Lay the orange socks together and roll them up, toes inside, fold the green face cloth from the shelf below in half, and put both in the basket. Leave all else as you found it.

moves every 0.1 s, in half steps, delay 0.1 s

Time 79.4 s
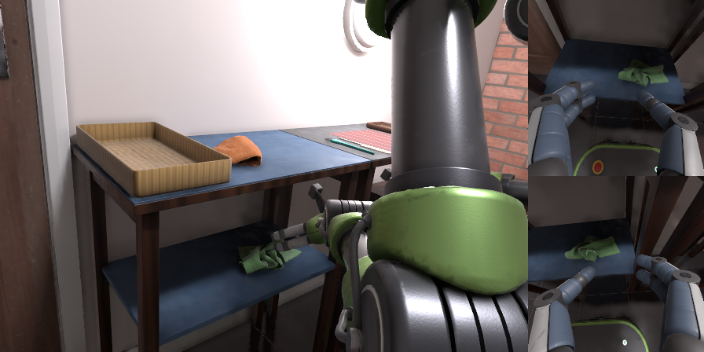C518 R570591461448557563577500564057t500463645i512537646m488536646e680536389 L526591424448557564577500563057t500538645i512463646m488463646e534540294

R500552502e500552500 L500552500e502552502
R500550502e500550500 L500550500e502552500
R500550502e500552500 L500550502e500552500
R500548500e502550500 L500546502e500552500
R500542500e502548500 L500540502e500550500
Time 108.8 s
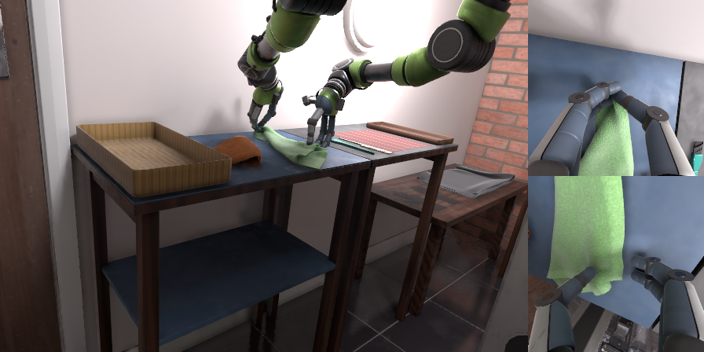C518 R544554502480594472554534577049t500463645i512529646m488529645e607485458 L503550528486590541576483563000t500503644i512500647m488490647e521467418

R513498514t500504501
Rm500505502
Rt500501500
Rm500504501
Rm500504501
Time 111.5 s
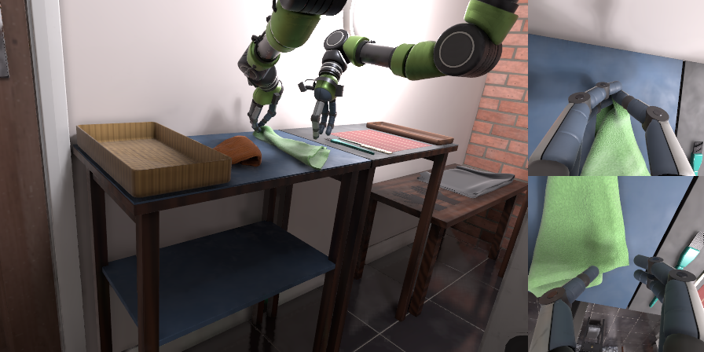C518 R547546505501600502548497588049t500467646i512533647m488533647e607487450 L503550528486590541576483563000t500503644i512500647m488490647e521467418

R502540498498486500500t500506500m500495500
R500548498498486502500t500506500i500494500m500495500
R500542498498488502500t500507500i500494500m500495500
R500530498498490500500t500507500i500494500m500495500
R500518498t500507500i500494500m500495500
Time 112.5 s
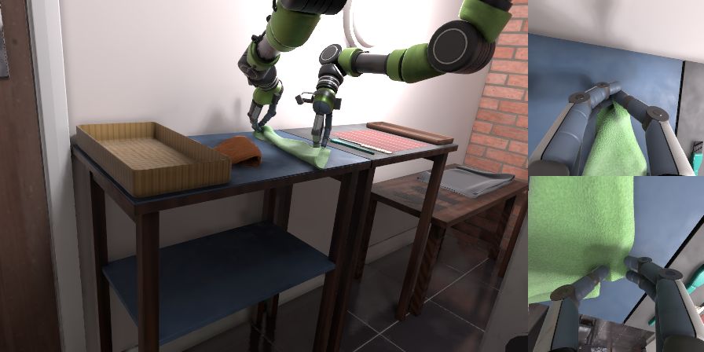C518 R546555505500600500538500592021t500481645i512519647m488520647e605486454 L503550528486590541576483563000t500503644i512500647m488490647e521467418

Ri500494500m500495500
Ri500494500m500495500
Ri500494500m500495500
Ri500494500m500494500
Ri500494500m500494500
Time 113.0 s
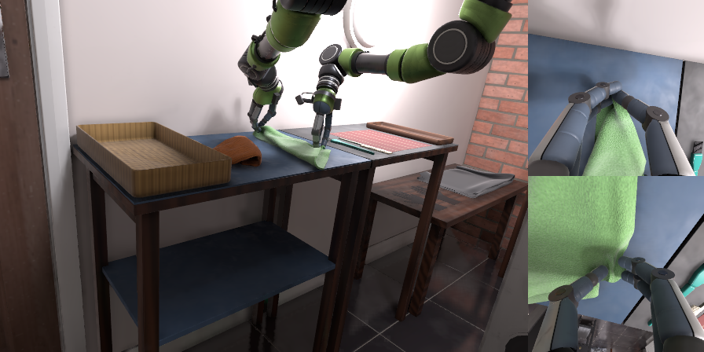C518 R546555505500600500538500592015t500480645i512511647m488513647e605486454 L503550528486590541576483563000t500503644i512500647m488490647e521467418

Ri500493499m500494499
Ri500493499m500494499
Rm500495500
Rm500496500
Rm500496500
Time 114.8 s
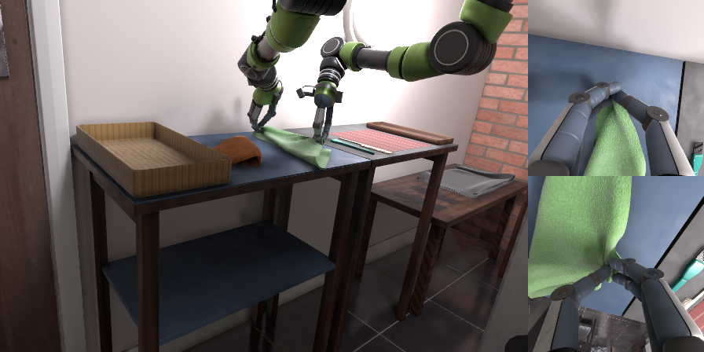C518 R546547505500600500538500592000t500485644i512500646m488501645e606487452 L503550528486590541576483563000t500503644i512500647m488490647e521468418

hold
hold
hold
hold
R505464493505508507500 L510456500498500502500
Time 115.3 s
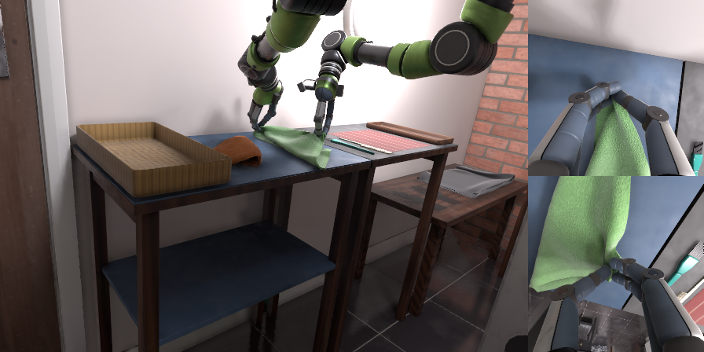C518 R547546505500600500538500592000t500485644i512500646m488501645e606487452 L503550528486590541576483563000t500503644i512500647m488490647e521468418

R510430486511518512500 L521416504496500503500
R517406480513524516500 L528386507495500505500
R518400478514524518500m500487493 L530380506495500507500
R516398479514524518500 L530382508495500507500t500491496i500510495m500509496
R516396479511524516500 L535386512493500507500t500492496i500509495
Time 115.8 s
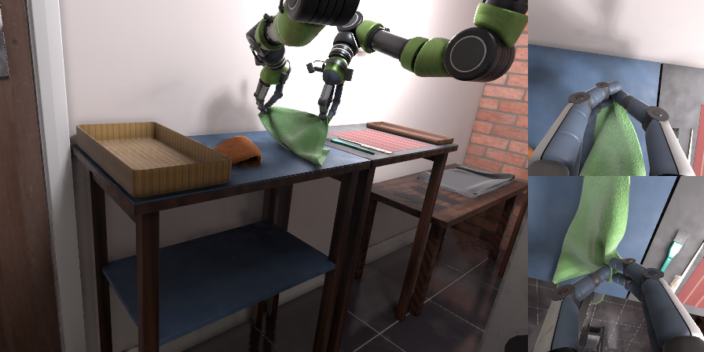C518 R548532503492599508549497587000t500485643i512500646m488500645e612489445 L507533529483591539577487563000t500503644i512500647m488490647e525472414

R516392477512524518500i500485492 L535388514493498507500t500493497i500508496m500508497
R518392476512526518500 L537390513493500507500
R517398474512526520500 L537396511493500507500
R517402474514528518500 L539400511493500507500
R517406474514528520500 L537404511493500507500
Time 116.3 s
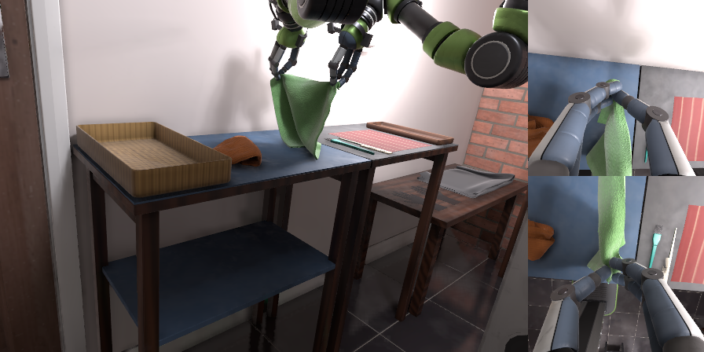C518 R552508499481596520566498575000t500485643i512499646m488500645e619491436 L515509532478591535577494563000t500503644i512500647m488490647e529470417

R515414475514526518500 L535412512495500507500
R511442482509518513500 L522440508497500505500
L511470502
hold
hold
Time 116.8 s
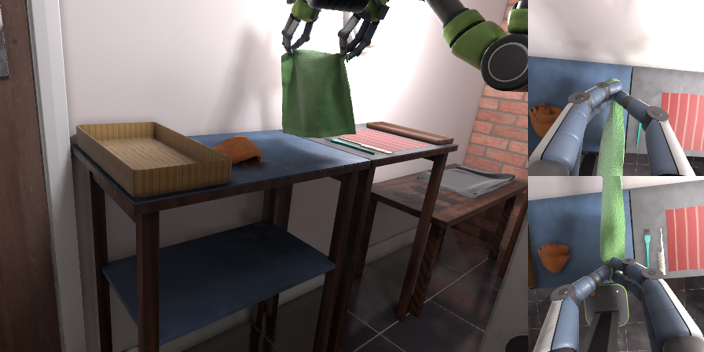C518 R555492495474591532578500563000t500485643i512500646m488500645e623492431 L522492535474591531577500564000t500503644i512500647m488490647e532465423

hold
hold
hold
hold
hold
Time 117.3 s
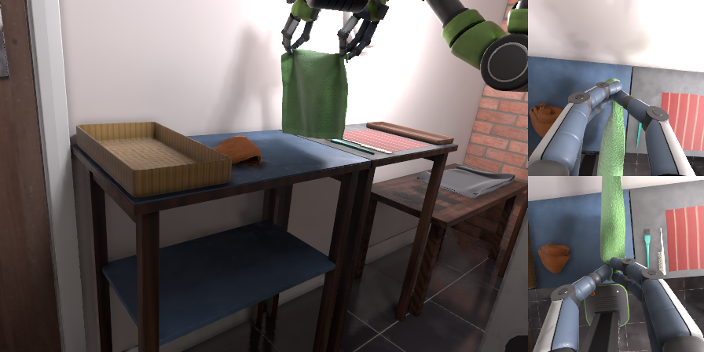C518 R555492495474591531578500563000t500485643i512500646m488500645e623492431 L521492535474591531577500564000t500503644i512500647m488490647e532465423

L500498498
hold
hold
hold
hold
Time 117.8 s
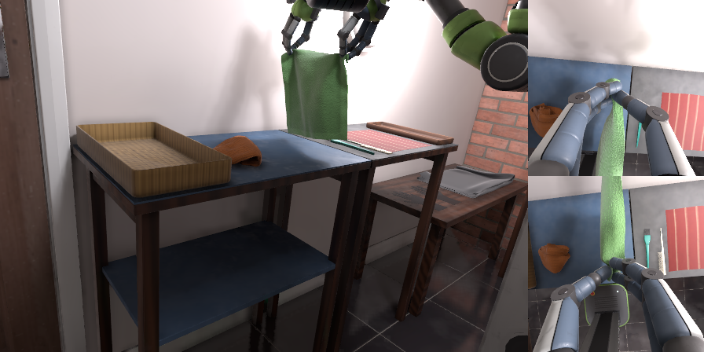C518 R555492495474591531578500563000t500485643i512500646m488500645e623492431 L521492535474591531577500564000t500503644i512500647m488490647e532465423

hold
hold
hold
hold
hold
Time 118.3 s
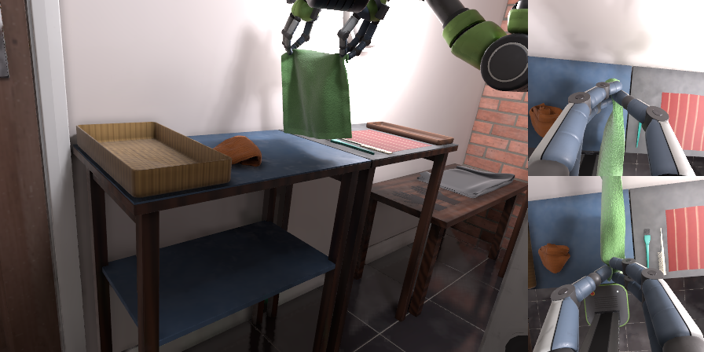C518 R555492495474591531578500563000t500485643i512500646m488500645e623492431 L521492535474591531577500564000t500503644i512500647m488490647e532465423

hold
hold
hold
hold
hold
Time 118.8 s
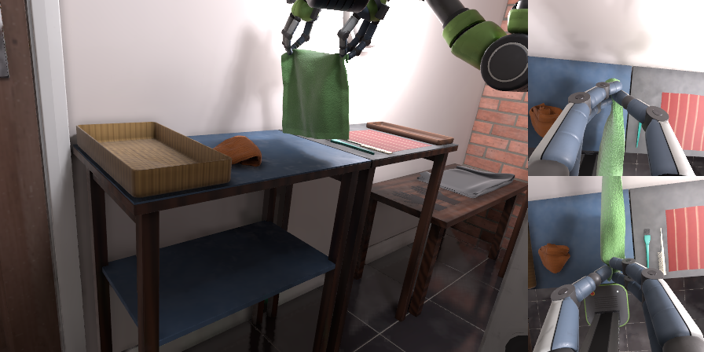C518 R555492495474591531578500563000t500485643i512500646m488500645e623492431 L521492535474591531577500564000t500503644i512500647m488490647e532465423

hold
hold
hold
hold
hold
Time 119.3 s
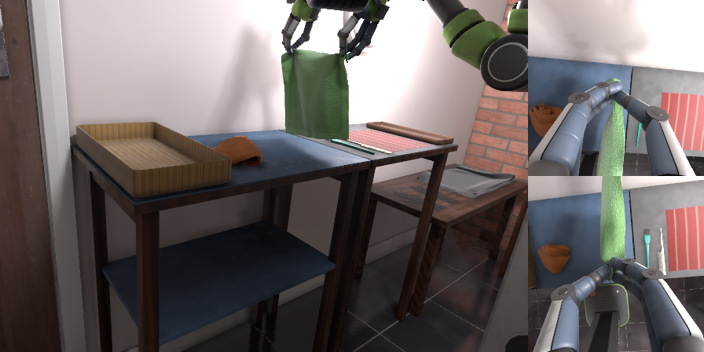C518 R555492495474591531578500563000t500485643i512500646m488500645e623492431 L521492535474591531577500564000t500503644i512500647m488490647e532465423

hold
hold
hold
hold
hold
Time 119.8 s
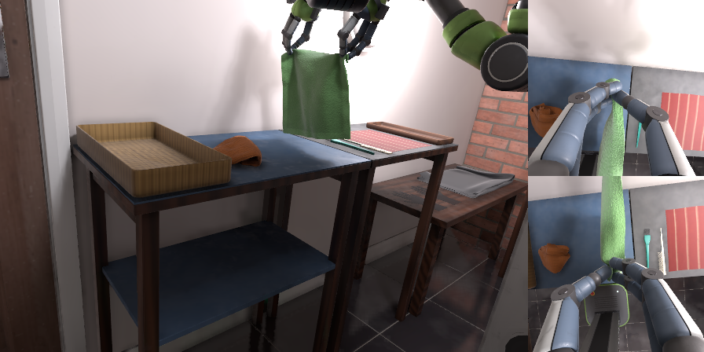C518 R555492495474591531578500563000t500485643i512500646m488500645e623492431 L521492535474591531577500564000t500503644i512500647m488490647e532465423

hold
hold
hold
hold
R492518491 L492518489
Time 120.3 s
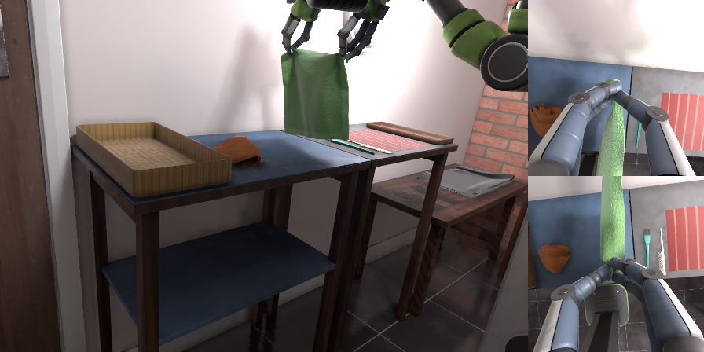C518 R555492495474591531578500563000t500485643i512500646m488500645e623492431 L521492535474591531577500564000t500503644i512500647m488490647e532465423

R483538485498500498500 L484538483
R475554478495500497500 L477554476
R471558475495500495500 L473558475
R466562470493500493500 L466562470
R459564465490500492500 L458564463
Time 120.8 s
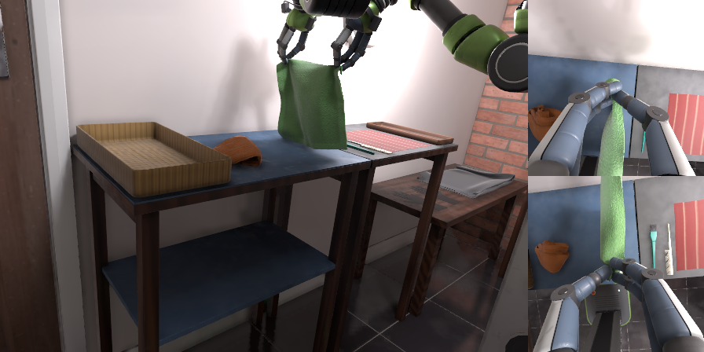C518 R551501492476593529578500563000t500485643i512500646m488500645e625492428 L518501532474591531577500564000t500503644i512500647m488490647e531468419

R451564459488500490500 L451564457
R447564455486500489500 L448564453
R444566454486500489500 L444564452
R444566454483500487500 L446564451
R447570457481500485500 L449568455
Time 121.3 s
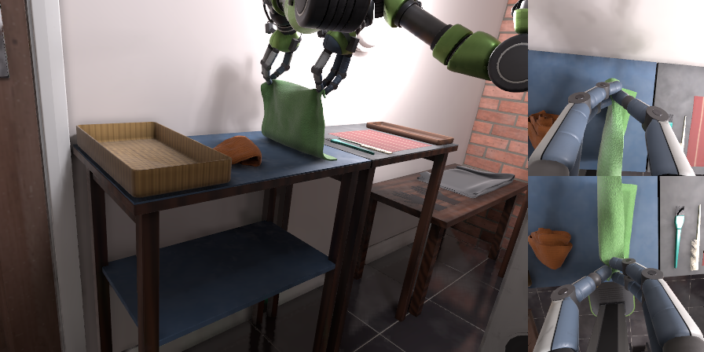C518 R540516483484597520578499563000t500485643i512500646m488500645e623492429 L507516523474591531577500563000t500503644i512500647m488490647e527475411

R452574460479500484500 L453572458
R454578464476500482500 L456576462
R461576467476500482500 L461572465
R473552479483500487500 L475550474
L489524488
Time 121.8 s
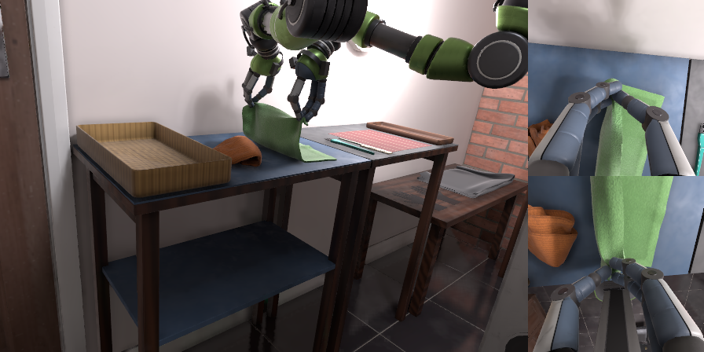C518 R529533475498600504578499563000t500485643i512499646m488500645e615491435 L496532514474591531577500564000t500503644i512500647m488490647e524479403

L499504496
R502498498
hold
hold
hold
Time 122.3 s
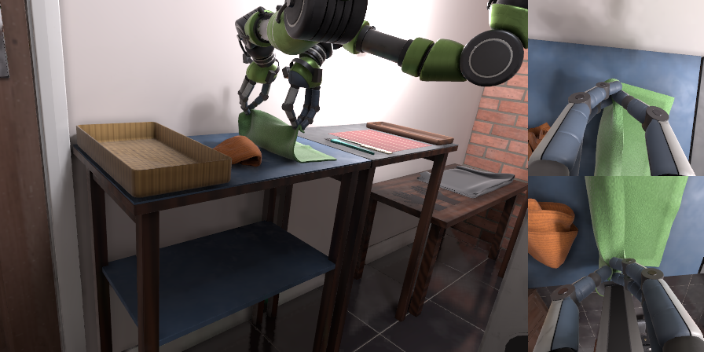C518 R528536473500600500578500563000t500485643i512500646m488500645e613491436 L495535513474591531577500564000t500503644i512500647m488490647e524479402

R510512498500514500500 L529512511497512505500
R522524498500526502500 L558524523494524509500
R540530507500528502500 L578528534492526510500
R554528518500522500500 L581526537493520507500
R565522528500512500500 L579520540
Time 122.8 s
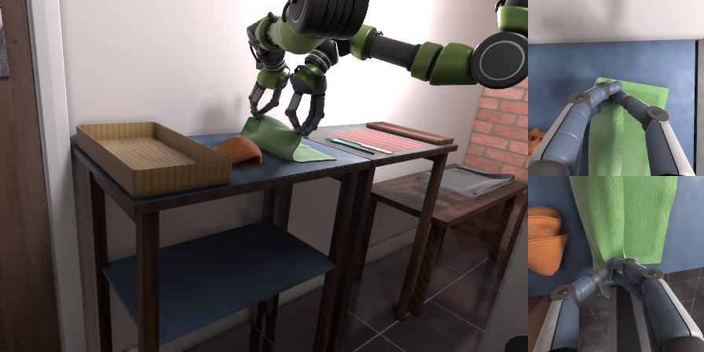C518 R532540474500600500585500552000t500485643i512499646m488500645e617491433 L504539517474591531584506554000t500503644i512500647m488490647e526477406

R570520535 L575520539
R570516537 L568516536500502500500
R566516534 L561516533
R550522525502500498500 L545522522497500507500
R529528515503500495500 L527530513492500514500
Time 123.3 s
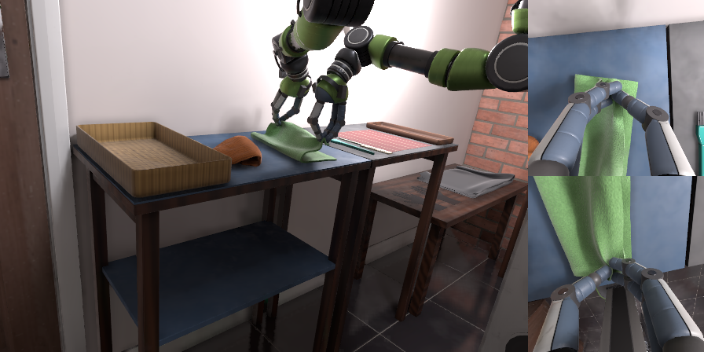C518 R547545482500600500587500549000t500485643i512499646m488500645e623492429 L520544526473591531586508551000t500503644i512500647m488490647e531471416

R504534501505500493500 L504536499490500520500
R488536492 L488538490488500521500
R479534486503500495500 L481536485491500516500
R479530486 L479528486494500509500
R486518489 L486518489
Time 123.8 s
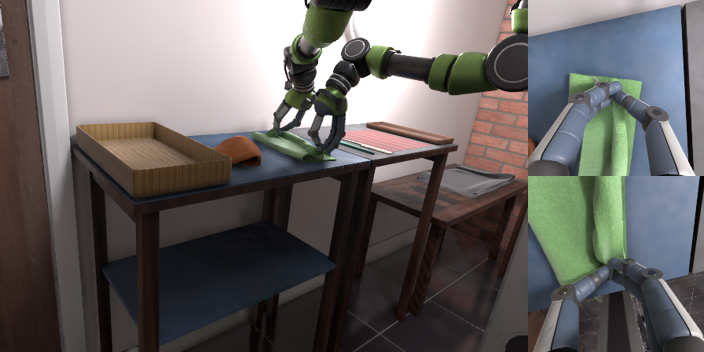C518 R547553482504600502587496549000t500485643i512499646m488500645e623492429 L519553526461589524584523549000t500503644i512500647m488490647e534464424

hold
R499502496
Lt500491496i500510496m500509496
Lt500489494i500511494m500511495
L499500496i500512494
R506500501t500510496i500495496m500497497 L504500499503500493500t500497497i500503497m500505497
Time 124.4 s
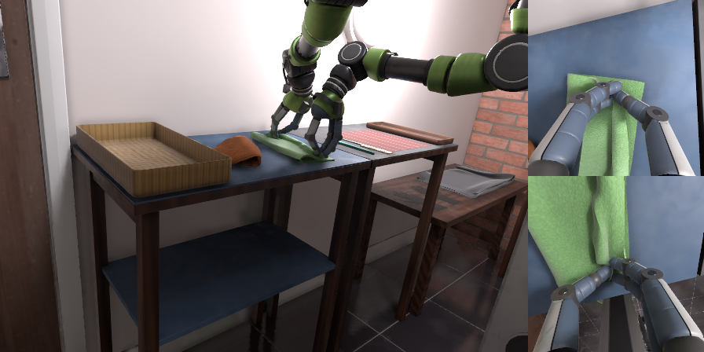C518 R546554481504600502587496549000t500485643i512499646m488500645e622492430 L518554525460589523583525549000t500502644i512500647m488490647e533462426

R513500504498500502500t500497500i500513500m500514501 L508500500508500488500t500513501i500486500m500493499
R515500505t500488502i500525501m500525502 L511498502508500488500t500523502i500476500m500485500
R513500504t500485503i500526501m500525502 L511498502506500491500t500525503i500476501m500484501
R509500502t500486503i500524501m500522501 L509498502505500493500t500516501i500482500m500486501
R507496503t500490501i500518500m500510500 L506494501505500493500t500507500i500488500m500490500
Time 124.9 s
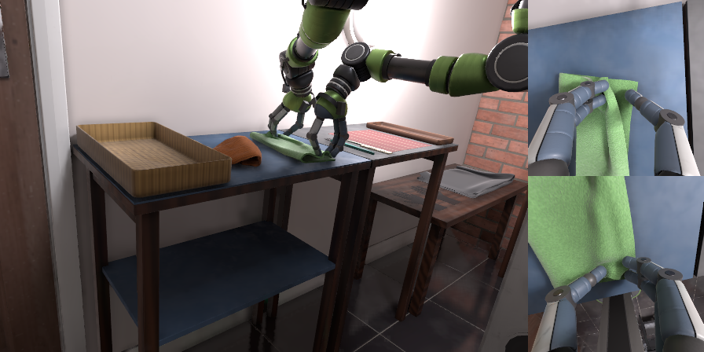C518 R548554482503600502587497549029t500476645i512521646m488522646e623492429 L520554526466590526585517550029t500524646i512479647m488477646e532464424

R502476500498500502500t500493501i500507500m500502500 L502474498506500491500t500504500i500496500m500493500
R493454495i500498500m500498500 L497450494506500491500i500500501m500495500
R473440487499500504500t500499500i500494500m500497500 L480434481506500491500t500498500i500501500m500499500
R449438477t500503499 L463432464505500493500t500489497i500508498m500509498
R423446470498500502500t500505499 L443444446503500495500t500499500i500501500m500503500
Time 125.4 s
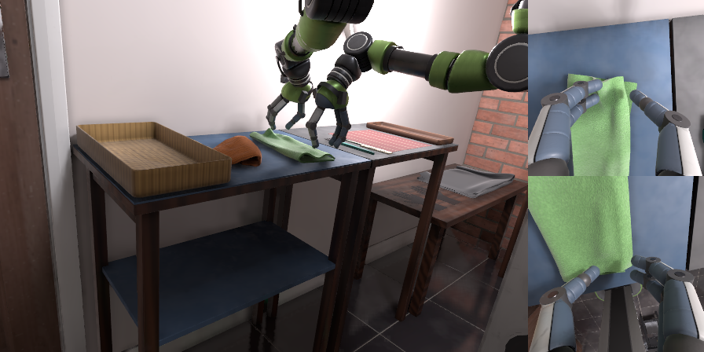C518 R546547482501600501587499549042t500468646i512528646m488527646e623492429 L519546525472591530586509551039t500527645i512473647m488469646e532470418

R410458468 L433458440t500498500i500502500
R432474476t500502500 L450476455t500505501i500497501m500500501
R467488486 L475488476t500503501
L495494493500500500500
hold
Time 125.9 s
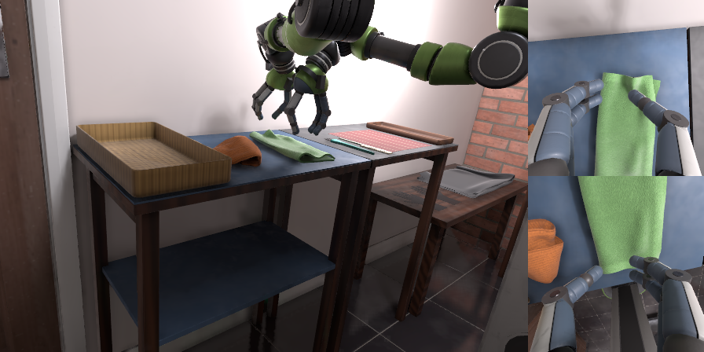C518 R532540477500600500587500549037t500472645i512527646m488526646e617491434 L508539516474591531586507551035t500526645i512474647m488473646e528478406

hold
hold
hold
R489508486522496496500t500493500i500506500m500507500 L488508490498500492500t500507500i500493500m500493500
R481516475544494494500 L479518484495498487500
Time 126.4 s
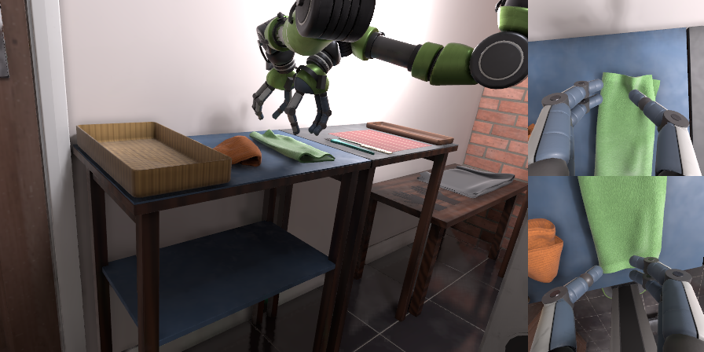C518 R532540477500600501587500549037t500472645i512527646m488526646e617491434 L509539516474591531586507551036t500527646i512474647m488474646e528478406

R473520466560490493500 L471524477494498481500
R473518466560490493500t500498500 L471522477495498483500
R481512475542492496500 L479514484495498487500
hold
hold
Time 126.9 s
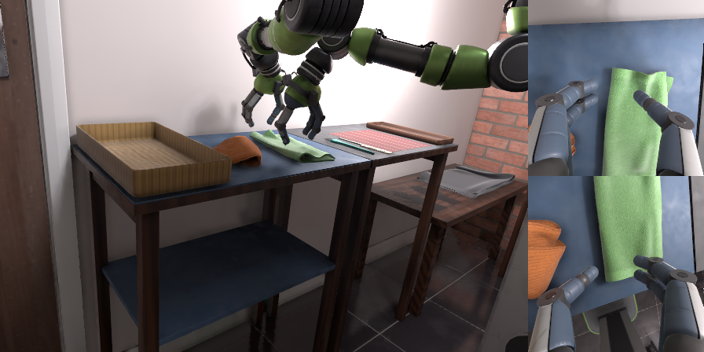C518 R527544472504593538583476550049t500466645i512532646m488533646e620492430 L503543512485595527585499552049t500534646i512467647m488467646e524477406

hold
R502498500500500500500
R502502498t500504500i500496500m500496500 L502502498t500496500i500504500m500504500
R502522498t500505500m500495500 L501524496t500495500i500505500m500505500
R502544498i500496500 L502544498t500495500i500505500
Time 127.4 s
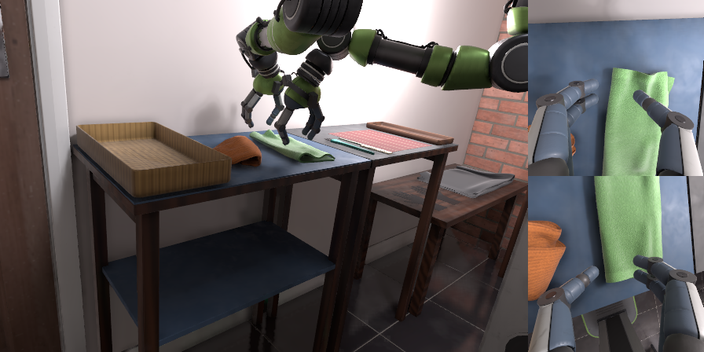C518 R527545472504592538583475550044t500469645i512530646m488530646e621492429 L503545512485595527585499552044t500531646i512470647m488470646e523476407

R500554500t500505500i500496500m500495500 L500554498t500495500i500505500m500505500
R500548500t500505500i500496500m500495500 L500546500t500495500i500505500m500505500
R500534500t500505500i500496500m500495500 L500534498t500495500i500505500m500505500
R502520498t500505500i500496500m500495500 L502520498t500495500i500505500m500505500
R502508498502500500500t500505500i500496500m500495500 L502508498498500502500t500495500i500505500m500505500
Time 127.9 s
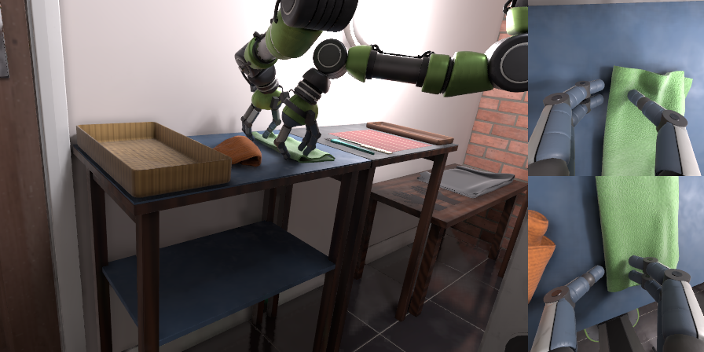C518 R527554472504592538583476550031t500476645i512524646m488524646e620492430 L503554512485595527585499552030t500524646i512477647m488477646e522474410

R504506497503500495500t500504500i500496500m500495500 L502502498497502505500t500495500i500505500m500505500
R502506498505500493500t500504500i500496500m500495500 L502502498495500507500t500495500i500505500m500505500
R502504498504500491500t500503501i500496501m500495500 L502502498496500509500t500495500i500505500m500505500
R502504500504500491500t500503501i500496501m500495500 Lt500495500i500505500m500505500
Rt500503501i500496500m500495500 L500502498497500505500t500495500i500505500m500505500
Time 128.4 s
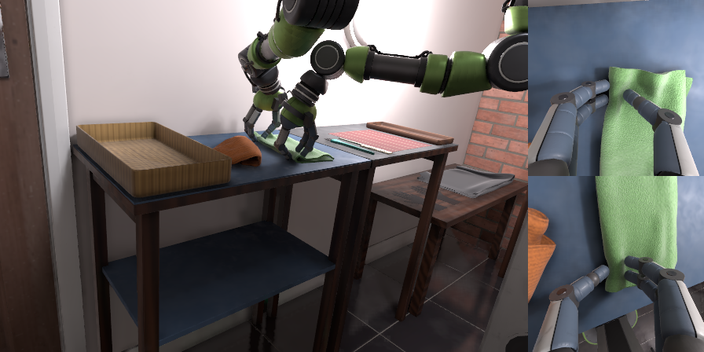C518 R527554472508591541582471549018t500483645i512519647m488518647e619491430 L503554512481595525585504552016t500517646i512484647m488484646e523474411

Rt500504501i500494500m500494500 Lt500495500i500505500m500505500
Rt500504501i500494500m500494500 Lt500495500i500505500m500505500
Rt500504500i500495500m500494499 Lt500495500i500506500m500505500
Rt500505500i500494500m500493499 Lt500495500i500506500m500505500
Rt500506499i500494499m500493499 Lt500495500i500506500m500506500
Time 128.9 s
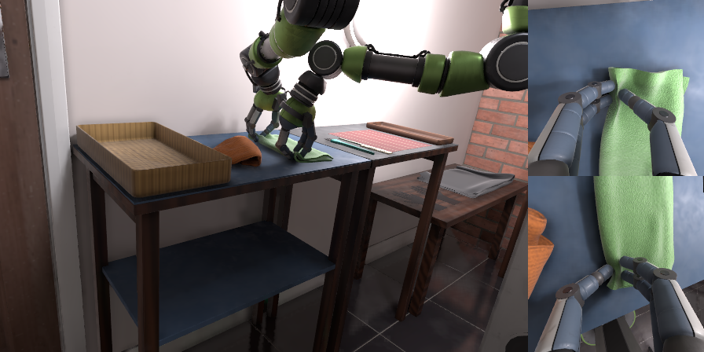C518 R527555472509590542582470549008t500488646i512513647m488514647e618491430 L503554512480595524585505552005t500512646i512491647m488489647e523473411

Rt500506500i500493499m500493499 Lt500499500i500506500m500507500
Rt500506500i500493500m500498499 Li500507499m500508499
Rt500501499i500494499 Li500507499m500509498
Ri500495499 Lt500494498i500505498m500507497
Rt500511495i500491496m500490497 Lt500485494i500511495m500512494
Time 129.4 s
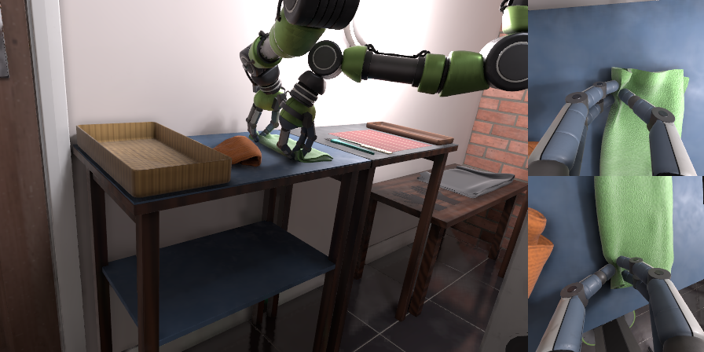C518 R527555472509590542582469549004t500490647i512509648m488513648e618491430 L503554512480595524585505552001t500512646i512495648m488492648e523473411

Rt500519491i500486493m500484494 Lt500478489i500516491m500518491
Rt500525487i500481490m500479491 Lt500476487i500518490m500520490
Lt500477488
Lm500519490
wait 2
R504478497498500502500 L501480496502500498500
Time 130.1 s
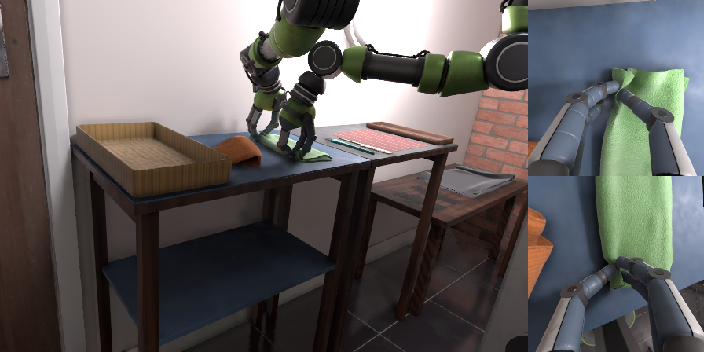C518 R527555472509590542582469549000t500493645i512509647m488511647e618491430 L503554512480595524585505552000t500510645i512496647m488493648e523473411

R504454497495500505500 L501454496503500495500
R504436497493500507500m500482492 L499436496505500493500
R502432498496500509500 L500432498505500493500
R502452498 L499452496503500493500
hold
